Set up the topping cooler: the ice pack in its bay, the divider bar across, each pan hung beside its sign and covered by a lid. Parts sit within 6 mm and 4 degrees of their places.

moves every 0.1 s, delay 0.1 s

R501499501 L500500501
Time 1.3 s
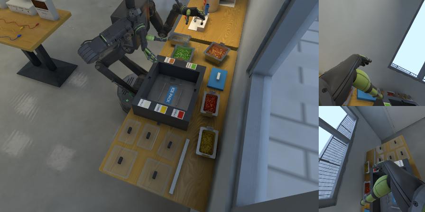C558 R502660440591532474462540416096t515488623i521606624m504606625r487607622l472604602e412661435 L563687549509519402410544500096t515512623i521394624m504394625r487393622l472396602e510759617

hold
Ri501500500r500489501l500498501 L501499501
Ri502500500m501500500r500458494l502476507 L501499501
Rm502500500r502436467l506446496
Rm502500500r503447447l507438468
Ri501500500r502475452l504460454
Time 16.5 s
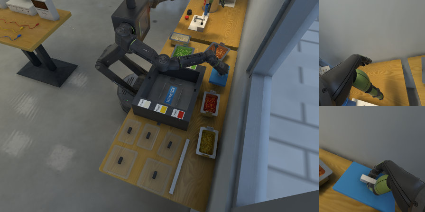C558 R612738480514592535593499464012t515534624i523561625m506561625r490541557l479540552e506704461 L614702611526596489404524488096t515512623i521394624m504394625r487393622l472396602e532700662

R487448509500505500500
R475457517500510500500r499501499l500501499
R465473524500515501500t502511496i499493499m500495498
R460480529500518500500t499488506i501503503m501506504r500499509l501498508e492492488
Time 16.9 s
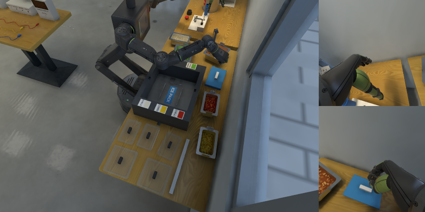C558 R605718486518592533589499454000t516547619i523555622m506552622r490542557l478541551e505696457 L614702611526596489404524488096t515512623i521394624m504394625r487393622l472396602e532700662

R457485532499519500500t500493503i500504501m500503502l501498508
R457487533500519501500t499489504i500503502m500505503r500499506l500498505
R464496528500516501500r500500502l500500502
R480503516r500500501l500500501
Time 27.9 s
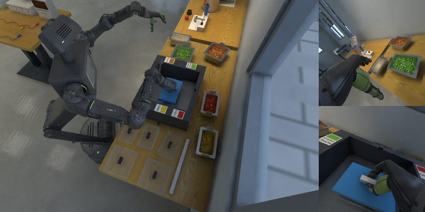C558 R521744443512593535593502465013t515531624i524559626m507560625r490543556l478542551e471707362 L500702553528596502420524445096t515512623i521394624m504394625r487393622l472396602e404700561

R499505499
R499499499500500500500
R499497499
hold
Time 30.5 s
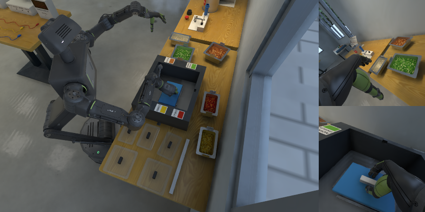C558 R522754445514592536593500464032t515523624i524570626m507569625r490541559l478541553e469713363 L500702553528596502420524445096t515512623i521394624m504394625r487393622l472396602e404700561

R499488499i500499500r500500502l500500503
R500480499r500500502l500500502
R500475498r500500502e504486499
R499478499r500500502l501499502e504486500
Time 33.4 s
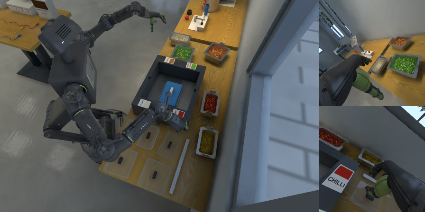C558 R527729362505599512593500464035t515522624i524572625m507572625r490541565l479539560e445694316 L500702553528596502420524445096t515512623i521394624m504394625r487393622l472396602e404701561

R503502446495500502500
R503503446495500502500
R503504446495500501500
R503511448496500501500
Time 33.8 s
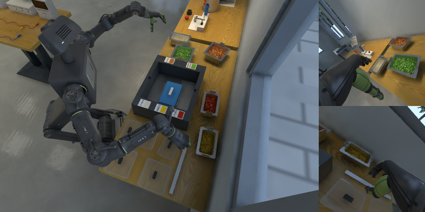C558 R529731338502600505593500464035t515522624i524572625m507572625r490541565l479539560e438693311 L500702553528596502420524445096t515512623i521394624m504394625r487393622l472396602e404701561

R502521454496500501500
R501536469497500501500
R500546485
R499545496499500500500e500507501
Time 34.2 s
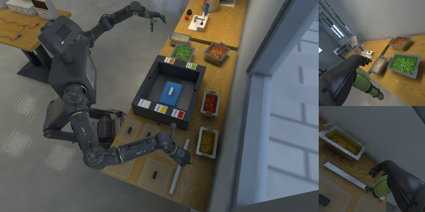C558 R530740322500600501593500464035t515522624i524572625m507572625r490541565l479539560e434695309 L500702552528596502420524445096t515512623i521394624m504394625r487393622l472396602e404701561

R499537500
R499521501
R499509501
hold
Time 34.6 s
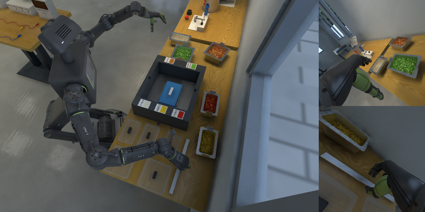C558 R531756320500600500593500464035t515522624i524572625m507572625r490541565l479539560e434698310 L500702552528596502420524445096t515512623i521394624m504394625r487393622l472396602e404701561

R499499500
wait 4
R499499502
hold
hold
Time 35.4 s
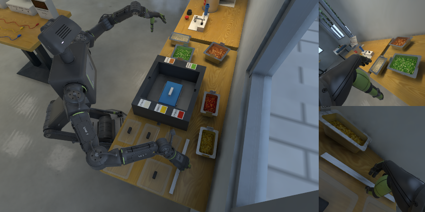C558 R531757321500600500593500464035t515522624i524572625m507572625r490541565l479539560e434698310 L500702552528596502420524445096t515512623i521394624m504394625r487393622l472396602e404701561

hold
R500505501500500499500
R500512502501500498500
R499516502
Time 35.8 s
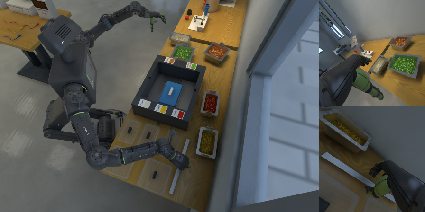C558 R531758321501600500593499464035t515522624i524572625m507572625r490541565l479539560e434698310 L500702552528596502420524445096t515512623i521394624m504394625r487393622l472396602e404701561

R499514501501501499500
R499509501
hold
R499502501
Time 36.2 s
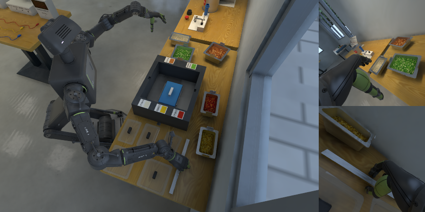C558 R531763322502600502593498463035t515522624i524572625m507572625r490541565l479539560e434700310 L500702552528596502420524445096t515512623i521394624m504394625r487393622l472396602e404701561

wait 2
R499500499t501506500i500494500m500494500
R499499498t501512500i500488500m500488500
Ri500488500
Rt501510498i499496499m499496499l500500499
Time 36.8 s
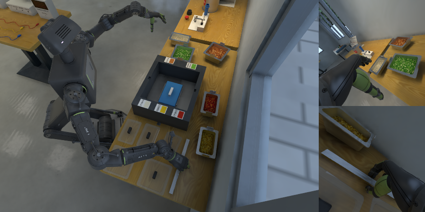C558 R531763322502600502593499463027t515525624i524567626m507567625r490541565l479539560e435700310 L500702553528596502420524445096t515512623i521394624m504394625r487393622l472396602e404701561

Rt502519493i498493497m499493496r500500497l500500497
Rt503528489i498489495m499489494l501500497
Rt502525490
Ri498487496m499487495r500500497l501501497
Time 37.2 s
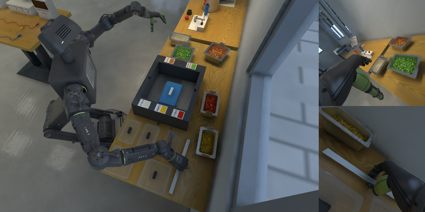C558 R531763321502600502593499463015t516533623i523563625m506563625r490541563l479539557e435700310 L500702552528596502420524445096t515512623i521394624m504394625r487393622l472396602e404701561

hold
Rt502523491r500500497
Rr500501497l500500498
hold
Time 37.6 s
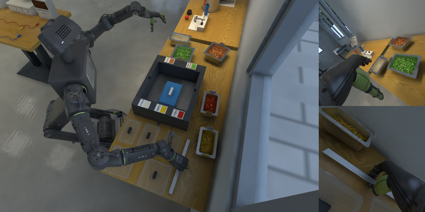C558 R531763321502600502593499463014t515533623i523562625m505562625r490541560l479540555e434700310 L500702552528596502420524445096t515512623i521394624m504394625r487393622l472396602e404701561

R500497500m500488494r500501497l500500498
R500488500
R500478501
R499471500r499501499l500501499
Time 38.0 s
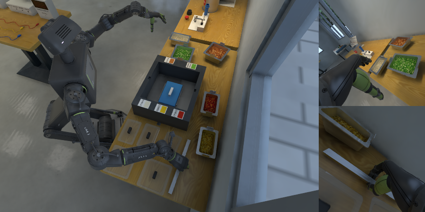C558 R531762321502600502593499463014t515533623i523562625m505562625r490542557l479540552e434700310 L500702552528596502420524445096t515512623i521394624m504394625r487393622l472396602e404701561

R499471500
R499479501
R499489501
hold
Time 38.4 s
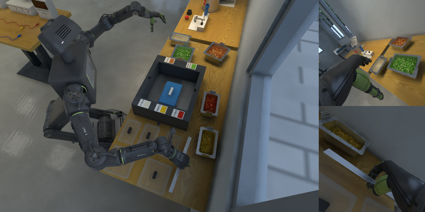C558 R531751321502600502593498463014t515533624i523562625m506562625r490542557l478541552e433697309 L500702552528596502420524445096t515512623i521394624m504394625r487393622l472396602e404701561

R500498500
hold
Rt501524491r500501499l500501499
R499496500
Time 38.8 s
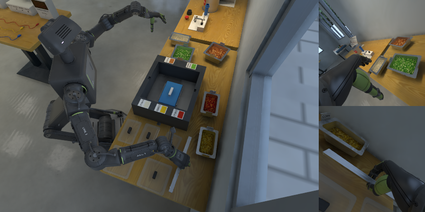C558 R531751321502600502593499463014t515533624i523562625m506562625r489542557l478541552e433697309 L500702552528596502420524445096t515512623i521394624m504394625r487393622l472396602e404701561

R499483500
R499468500
R499456501
R499449505500499500500
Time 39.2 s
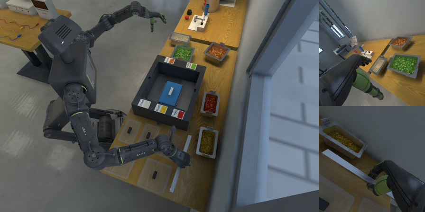C558 R531744321502600502593498463014t515533624i523562625m506562625r490543556l478542551e433696309 L500702552528596502420524445096t515512623i521394624m504394625r487393622l472396602e404701561

R498452517500494500500
R498461530500489500500e507490503
R497477542500484500500e508492504
R496492548500482500500
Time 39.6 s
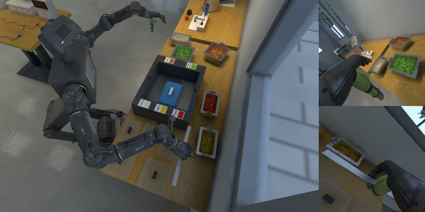C558 R530725328503600502596498471014t514533624i523562625m506562625r490543556l478542551e435691309 L500702552528596502420524445096t515512623i521394624m504394625r487393622l472396602e404701561

R495500550500481500500
R495500550501481500500
R495500550500481501500
R496500550500481501500
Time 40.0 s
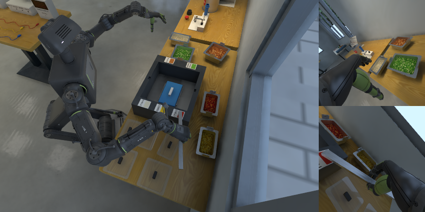C558 R529724349502600502600498498014t514533624i523562625m506562625r490543556l478542551e438692312 L500702552528596502420524445096t515512623i521394624m504394625r487393622l472396602e404700561

R496499550500481500500
R495499550501481500500
R495500549501481500500e518501515
R495500549500481500500e519501517
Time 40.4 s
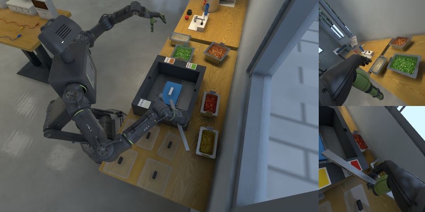C558 R527724371501600502596499527014t514533624i523562625m506562625r490543556l478542551e445693317 L500702553528596502420524445096t515512623i521394624m504394625r487393622l472396602e404700561

R495499550500481500500e520500519
R495500550500481500500
R496500549500481500500
R496500550501481500500
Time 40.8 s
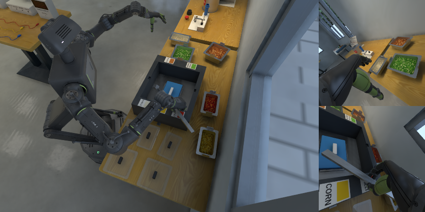C558 R525725392501600501585499553014t514533624i523562625m506562625r490543556l478542551e454693325 L500702553528596502420524445096t515512623i521394624m504394625r487393622l472396602e404700561

R495500549501482500500
R495500549500482500500
R495499549500481500500
R495499549500481500500t501524491
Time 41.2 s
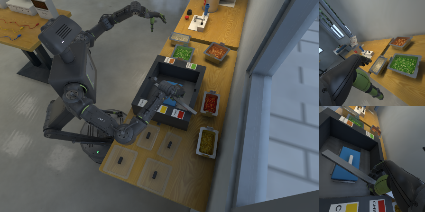C558 R524725414500600501567499574014t514533624i523562625m506562625r490543556l478542551e463695337 L500702553528596502420524445096t515512623i521394624m504394625r487393622l472396602e404700561

R495500549500481500500e517499538
R495500547500482500500e515498539
R495499542501484500500e512499537
R496499534501487500500
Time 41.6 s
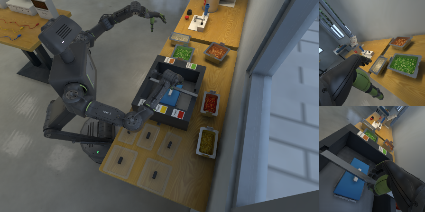C558 R522726435500600500543500590014t514532624i523562625m506562625r490543556l478542551e470695354 L500702553528596502420524445096t515512623i521394624m504394625r487393622l472396602e404701561

R497499520501492500500
R498499507500497500500
hold
hold
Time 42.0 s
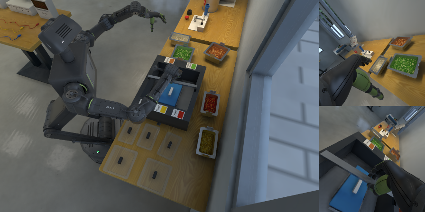C558 R521726445499600501531500595014t514532624i523562625m506562625r490543556l478542551e473695363 L500702553528596502420524445096t515512623i521394624m504394625r487393622l472396602e404700561

hold
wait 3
R499499498
hold
R499499498
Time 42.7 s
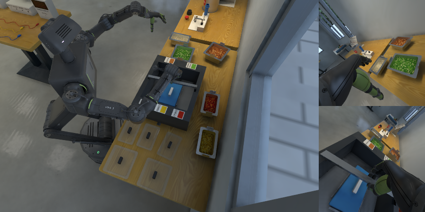C558 R521726445499600501531500595014t514532624i523562625m506562625r490543556l478542551e473695363 L500702553528596502420524445096t515512623i521394624m504394625r487393622l472396602e404700561

hold
hold
R499501499501502500500
R498503499502503500500
R498506498502504500500
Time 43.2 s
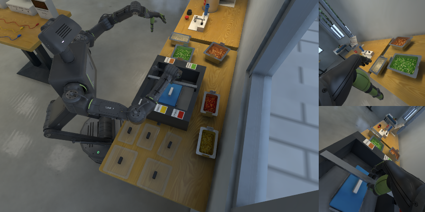C558 R521727445499600502533499594014t514532624i523562625m506562625r490543556l478542551e473696362 L500702553528596502420524445096t515512623i521394624m504394625r487393622l472396602e404700561

R498507498502503500500
R499505499
R499502499
hold
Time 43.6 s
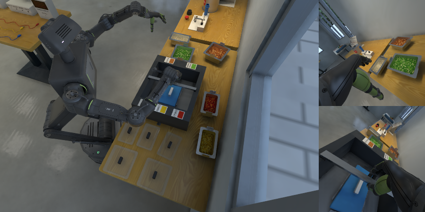C558 R521729445499600504536497593014t514532624i523562625m506562625r490543556l478542551e472698360 L500702553528596502420524445096t515512623i521394624m504394625r487393622l472396602e404700561

hold
R499498499500501500500
hold
hold
R499499499500500499500
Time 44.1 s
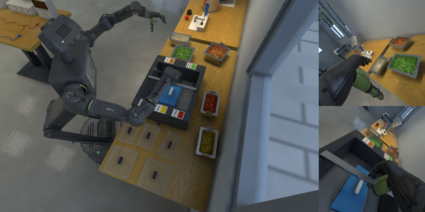C558 R521730445499600504537497593014t514532624i523562625m506562625r490543556l478542551e472698360 L500702553528596502420524445096t515512623i521394624m504394625r487393622l472396602e404700561

R499500500
R499503500500501500500
R499505499
R499506499
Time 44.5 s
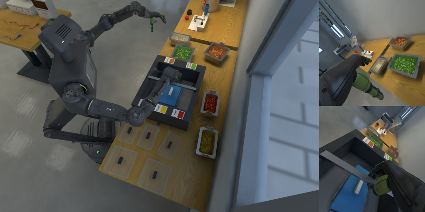C558 R521730445500600503537497593014t514532624i523562625m506562625r490543556l478542551e472698360 L500702553528596502420524445096t515512623i521394624m504394625r487393622l472396602e404700561

R499506499
R499504499
R499501499
hold
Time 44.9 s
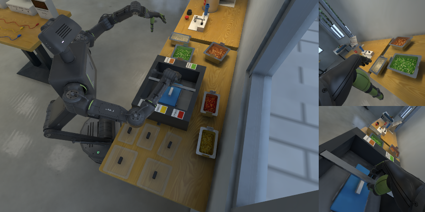C558 R521733445499600503538497593014t514532624i523562625m506562625r490543556l478542551e472700360 L500702553528596502420524445096t515512623i521394624m504394625r487393622l472396602e404700561

R499499499
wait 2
Rt501513496i500494498m500494498
Rt499500500i500499500m500499500
Rt500498500i500502500m500502500
Rt500496500i499504500m500504500
R499500498t501493500i500507500m500507500r500499502l500499501
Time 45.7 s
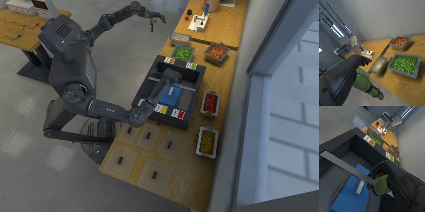C558 R521733445500600503538497593018t513530624i523563625m506564625r490543556l478542551e472700360 L500702553528596502420524445096t515512623i521394624m504394625r487393622l472396602e404700561

Rt501493500i500507500m500507500r501497504l501497503
Rt501496500i501504500m500504500r500499505l500499504
Rr500499503l501498504
R499495499r500501504l501499506
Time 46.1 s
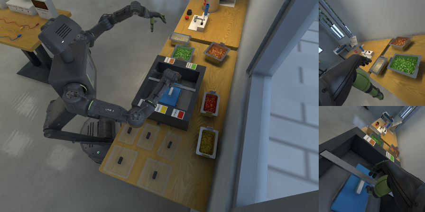C558 R521734445500600503538497593031t514524624i523570625m506570625r490541560l478540554e471700360 L500702553528596502420524445096t515512623i521394624m504394625r487393622l472396602e404700561

R499487499r500501504
R499479499m501500500r500501503
R500474499r500500502
R500478499
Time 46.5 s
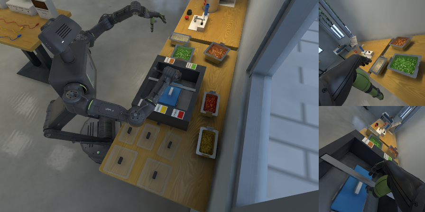C558 R521728445500600504538497593031t514524624i524570625m506570625r490542564l479539559e472698360 L500702553528596502420524445096t515512623i521394624m504394625r487393622l472396602e404700561

R499488500r500499501
hold
R499499499r500499501
hold
R503498493501500499500t501502500m500499500
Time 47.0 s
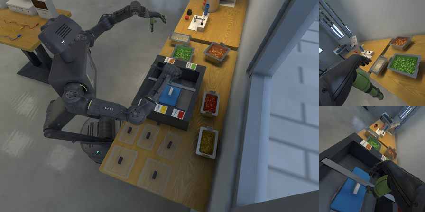C558 R521724445499600503538497593031t514524624i524570625m507570625r490541565l479539559e472695361 L500702553528596502420524445096t515512623i521394624m504394625r487393622l472396602e404700561

R509497482501499496500t501507499i500497500m500497499r500500499l500501499e497500488
R516497470502499494500t501502500i500499500m500499500r500499500l500501500e494500479
R521496461503498493500t501507499i500497500m500497500r500500499l500501499
R524495456503498492500t500496501i500501500m500501501r500500501l500500501
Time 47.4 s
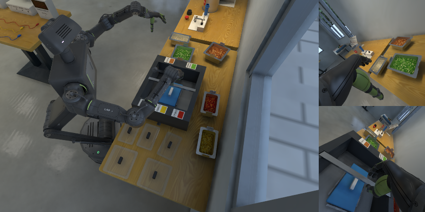C558 R525723439505600505537494593025t515528624i524568625m507568624r490541565l479539559e471695356 L500702553528596502420524445096t515512623i521394624m504394625r487393622l472396602e404700561

R524496455503498492500
R524495456503498492500
R524496456503498491500
R524495456503498491500
